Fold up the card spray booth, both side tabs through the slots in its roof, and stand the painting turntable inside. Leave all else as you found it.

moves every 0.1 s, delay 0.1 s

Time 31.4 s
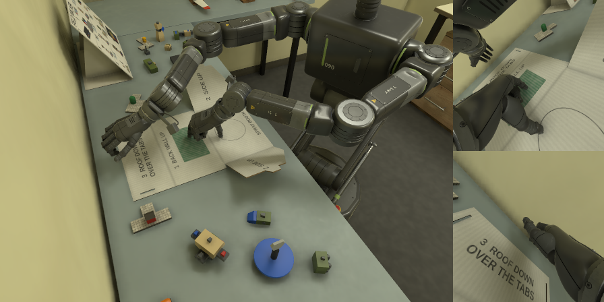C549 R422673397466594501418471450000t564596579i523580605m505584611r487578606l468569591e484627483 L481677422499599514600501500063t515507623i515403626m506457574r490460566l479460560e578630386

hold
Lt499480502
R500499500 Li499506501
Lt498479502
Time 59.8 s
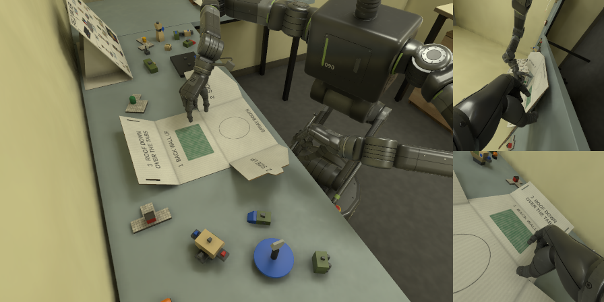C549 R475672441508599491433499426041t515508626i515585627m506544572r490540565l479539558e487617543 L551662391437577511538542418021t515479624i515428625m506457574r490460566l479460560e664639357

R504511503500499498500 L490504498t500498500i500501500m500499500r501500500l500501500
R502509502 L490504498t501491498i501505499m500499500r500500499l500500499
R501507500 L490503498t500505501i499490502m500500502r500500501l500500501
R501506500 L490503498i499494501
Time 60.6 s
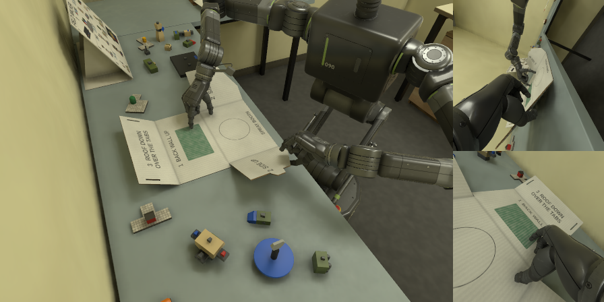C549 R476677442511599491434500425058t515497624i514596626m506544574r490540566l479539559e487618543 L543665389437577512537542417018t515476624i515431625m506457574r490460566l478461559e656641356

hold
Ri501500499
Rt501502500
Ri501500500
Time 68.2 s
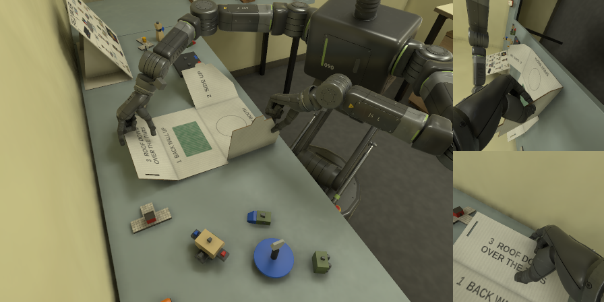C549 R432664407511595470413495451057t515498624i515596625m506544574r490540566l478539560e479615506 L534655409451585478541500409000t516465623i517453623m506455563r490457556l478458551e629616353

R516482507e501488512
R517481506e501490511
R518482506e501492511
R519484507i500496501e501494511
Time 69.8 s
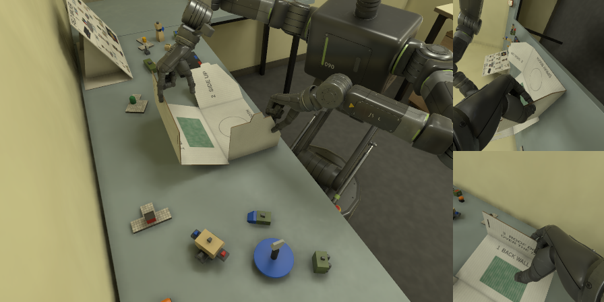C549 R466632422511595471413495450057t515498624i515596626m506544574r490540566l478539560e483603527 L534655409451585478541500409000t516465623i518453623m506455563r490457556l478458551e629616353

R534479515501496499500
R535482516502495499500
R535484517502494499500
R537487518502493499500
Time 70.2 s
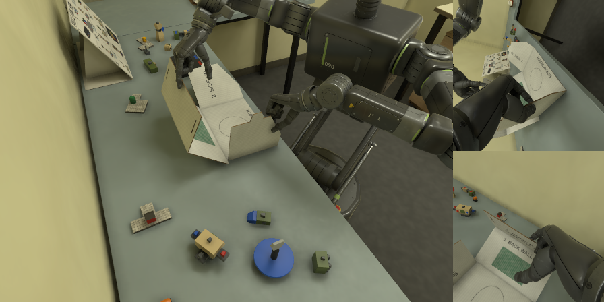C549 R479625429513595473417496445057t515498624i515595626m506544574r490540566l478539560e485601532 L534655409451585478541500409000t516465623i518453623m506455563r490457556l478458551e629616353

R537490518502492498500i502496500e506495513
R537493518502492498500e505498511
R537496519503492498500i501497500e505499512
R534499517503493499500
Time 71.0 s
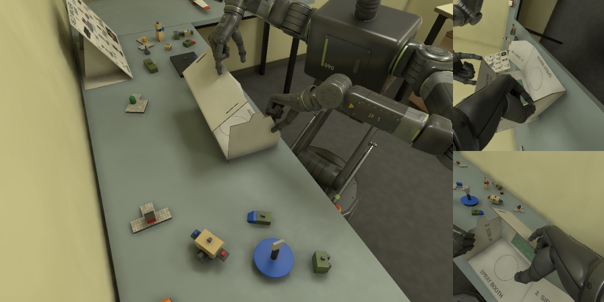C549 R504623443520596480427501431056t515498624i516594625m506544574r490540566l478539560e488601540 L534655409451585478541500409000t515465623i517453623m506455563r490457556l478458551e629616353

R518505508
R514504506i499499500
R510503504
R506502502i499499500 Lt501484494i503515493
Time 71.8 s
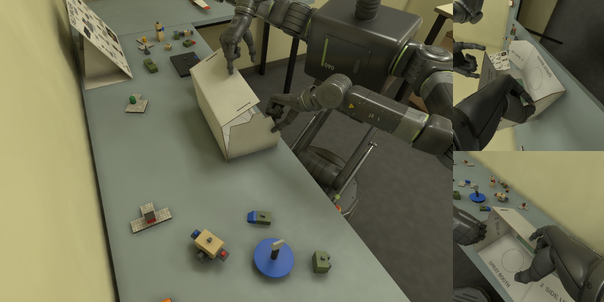C549 R511625445520596481428501430057t515498624i515596626m506544574r490540566l478539560e488602542 L534655409451585478541500409000t515466623i518454623m506455563r490457556l478458551e629616353

Ri499499500
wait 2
L500500501
L500501503
Ri499500500 L499502504
L499502505
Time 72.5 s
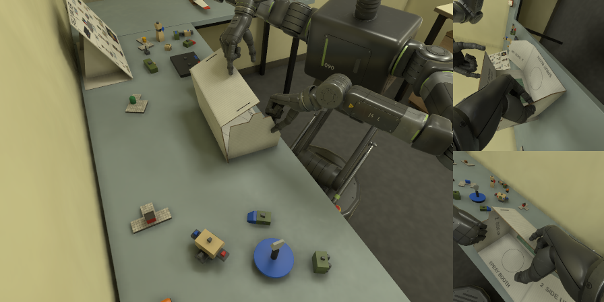C549 R511625445520596481428501430057t515498624i515596625m506544574r490540566l478539560e488602542 L534655409451584478541500409000t515466623i518454623m506455563r490457556l478458551e628616353

L499503505
L499504505
Ri500499500 L499504504
hold
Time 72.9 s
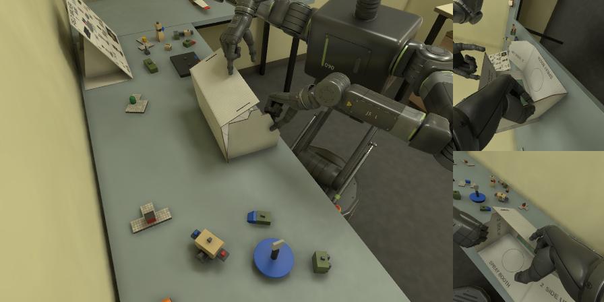C549 R511625446520596481428501430057t515498624i514596625m506544574r490540566l478539560e488602542 L533655411451584478541500409000t514466623i518454623m506455563r490457556l478458551e627616353

hold
Ri500498500
hold
Lt504483494
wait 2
R502500501
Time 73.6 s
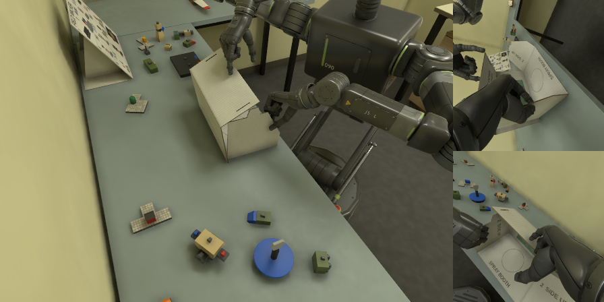C549 R511625445520596481428502430057t515498624i515596625m506544574r490540566l478539560e488602541 L533655411451584478541500409000t514466623i518454623m506455563r490457556l478458551e627616353

R505500502i500498501
R508501503 L501505501
R509501503
R510502503 L500505501
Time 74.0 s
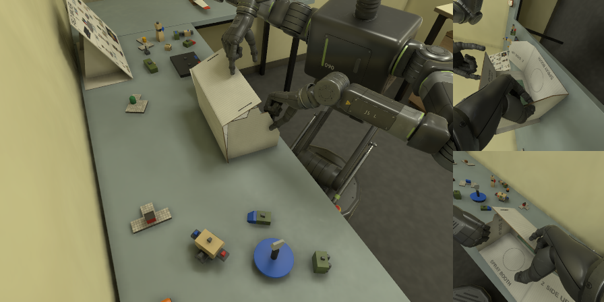C549 R513625446520596481428501430057t515498624i515596626m506544574r490540566l478539560e488601542 L533655412451584478541500409000t514466623i518454623m506455563r490457556l478458551e627616353

R510502503
R509502503
R506501502 L501505500
R503501501
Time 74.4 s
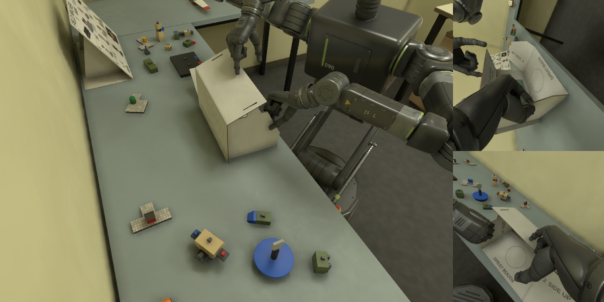C549 R516626448520596481428501431057t515498624i515595626m506544574r490540566l478539560e488601542 L533655412451584478541500409000t514466623i518454623m506455563r490457556l478458551e626616354

Ri499499500
R501500500
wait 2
R501500500
R501501500 L500505500
R501502500 L500505501
hold
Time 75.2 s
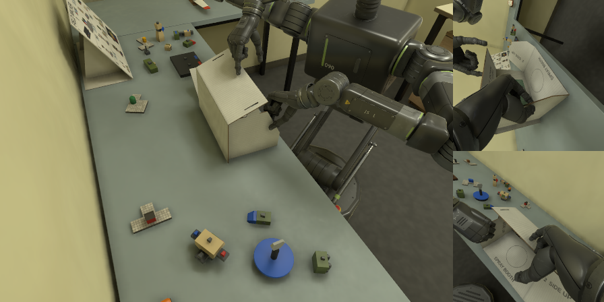C549 R516627448520596481428501430057t515498624i515595626m506544574r490540566l478539560e488601542 L532655412451584478541500409000t514466623i518454623m506455563r490457556l478458551e626616354

R501501500i500500499 L500506501
R501501500 Lt505483494i503513493
R502503501
R502505501
R502506501i500499501
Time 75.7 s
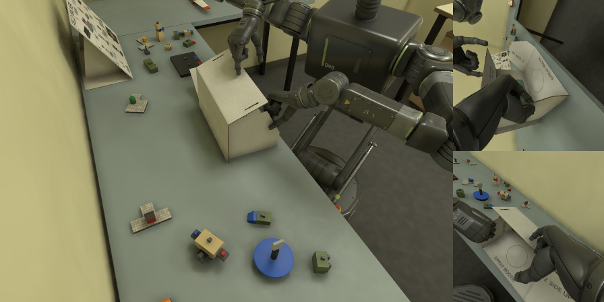C549 R517627448520596481428501430057t515498624i515596624m506544574r490540566l478539560e488602542 L532655412451584478541500409000t514466623i518454623m506455563r490457556l478458551e626616354

R502505500
R501503500i499499501
hold
R500501500
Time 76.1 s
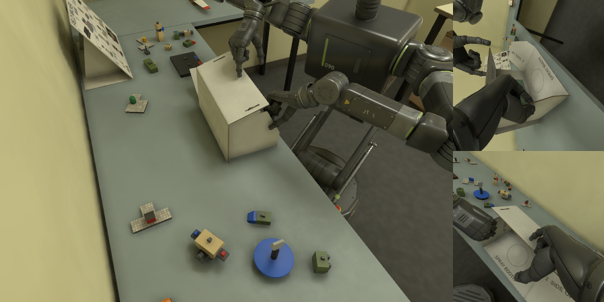C549 R517629448520596481428501430057t515498624i515596625m506544574r490540566l478539560e488602542 L532655412451584478541500409000t514466623i518454623m506455563r490457556l478458551e626616354

hold
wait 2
L501505500t503491497i501506497
L501504499500501499500t500501500i500501500
L501502498500502499500i500499500
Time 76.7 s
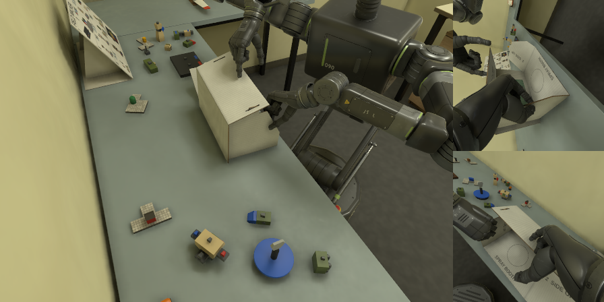C549 R517629448520596481428501430057t515498624i515595626m506544574r490540566l478539560e488602542 L532655412451584478541500409000t514466623i518453623m506455563r490457556l478458551e626616354

L501500498t500501500i500499500
Ri500501500 L501496497501502500500t501501500i500498500
L502495497t500503500i499498500
L503494498500502501500t500508501i498485501m500500502r500502504l500502503
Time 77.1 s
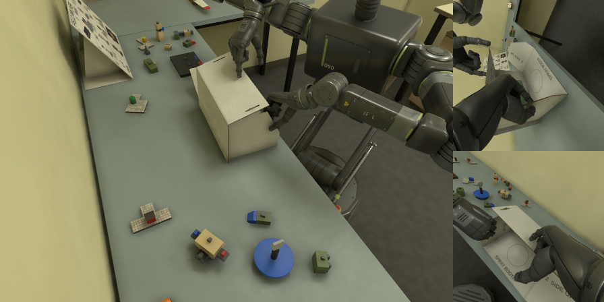C549 R517629448520596481428502430057t515498624i515596626m506544574r490540566l478539560e488602542 L532655412451585479539500408000t514468623i517451623m506455563r490457556l478458551e626616353

L504493499500502500500t501513501i498474501m500501507l500501503
Ri499500499 L509490501500502500500t501517501i498471501m500500505r500502507l501502506
L513485504500500500500i499481501m500500503l500501503
L516480506502497499500t500507500i500493500m500500505r500501504l500500503
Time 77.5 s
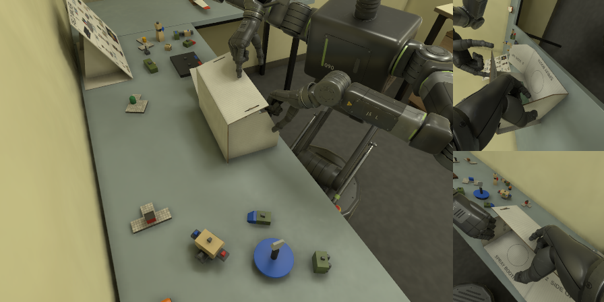C549 R517629448520596481428502430057t515498624i515596625m506544574r490540566l478539560e488602542 L535652411450585481536500407029t515483624i515423625m506456569r490459561l479460555e629615353

L515475507504493497500t500501500i500499500r500500502l500500502e508482500
L511474505507489496500m500501505r500500502e505479502
L506474504508486495500m500500502r500500502e502480502
L502476503510484494500l500500501
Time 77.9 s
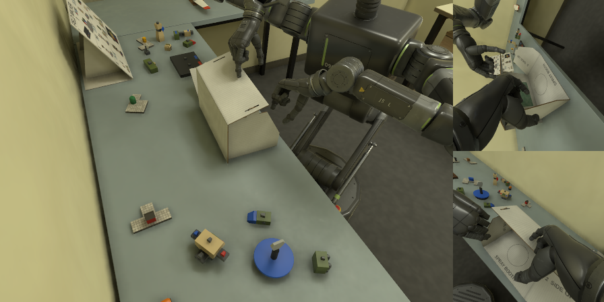C549 R517629448520596481428502430057t515498624i515596625m506544574r490540566l478539560e488602542 L540643413456588481547504412033t515487624i515420625m506457574r490460565l478460558e631608353

Ri500500501 L500475502510484493500
L499476502510484493500
Ri500499501 L500477501509484494500l501501501
L499477501509483494500
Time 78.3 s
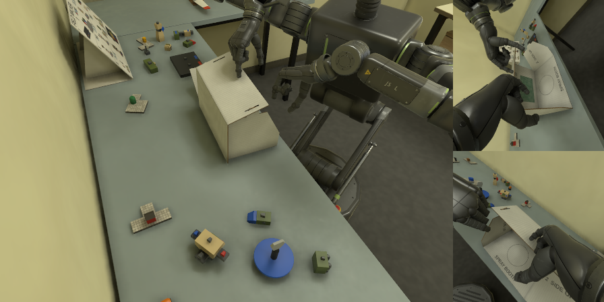C549 R517629448520596481428501430057t515498624i515596626m506544574r490540566l478539560e488602542 L540634414468594485566510425033t515487624i515420625m506456574r490460566l478460559e630601355

L499477501510483494500
L498479502510484494500
L496481502511484495500
Ri499500499 L493484503511484496500e496486504
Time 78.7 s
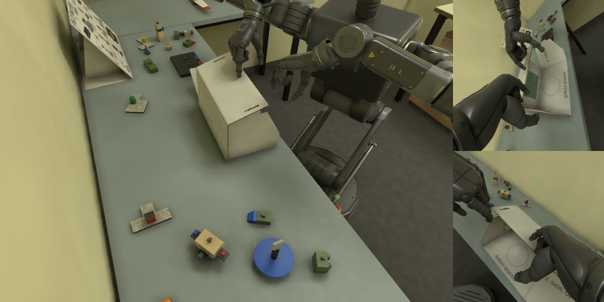C549 R517629448520596481428501430057t515498624i515596626m506544574r490540566l478539560e488602542 L539625415479597492582513444033t515487624i515420625m506456574r490460566l479461560e628596357

L491487503511483497500
L488490504511483498500
L486494505511484499500
L484496506511484500500
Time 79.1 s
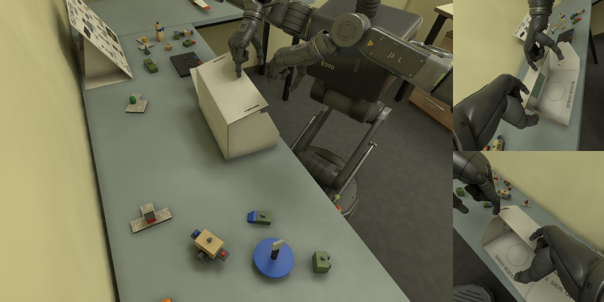C549 R517629448520596481428502430057t515498624i515596625m506544574r490540566l478539560e488602542 L535621417483599503593517467033t515487624i515420625m506456574r490460566l479461560e625591359

L482499506512484500500
L482501506512484500500
Ri500499501 L483504506511485501500
L489510506508488501500e492499503
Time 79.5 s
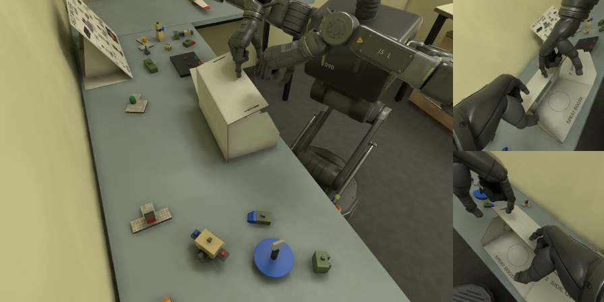C549 R517629448520596481428502430057t515498624i515596625m506544574r490540566l478539560e488602542 L527621420482597515598520491033t515487624i515420625m506456574r490460566l479461560e620591360

L497516505505492501500
Ri499499500 L502517504503496500500
L505514502
L504509501
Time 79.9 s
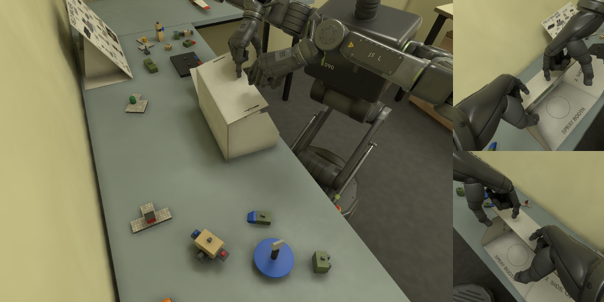C549 R517629448520596481428502430057t515498624i515596626m506544574r490540566l478539560e488602542 L525627422480596520598520502033t515487624i515420625m506456574r490460566l479461560e619593360

L504506501
hold
hold
hold
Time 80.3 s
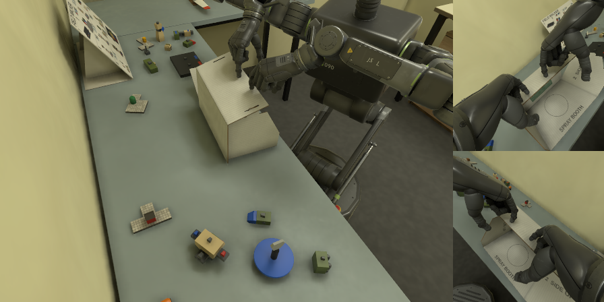C549 R517629448520596481428502430057t515498624i515596625m506544574r490540566l478539560e488602542 L526629422480596520598520502033t515487624i515420625m506456574r490460566l479461560e619593360

hold
hold
L502498500
hold
L502499500
Ri500499500
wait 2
R501494502500501500500t500506500i500494500
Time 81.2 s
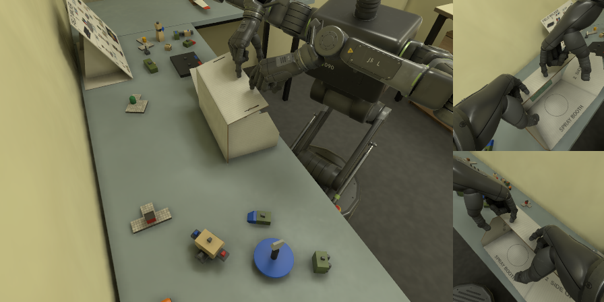C549 R517629448520596481428502430057t515498624i515596625m506544574r490540566l478539560e488602542 L526629422480596520598520502033t515487624i515420625m506456574r490460566l479461560e619593360

R499487505500502500500
R495479510500503500500t500506500
R488476516499505500500t500506500i500495500
R477482524496505500500t500505500i500495500 Li500500501
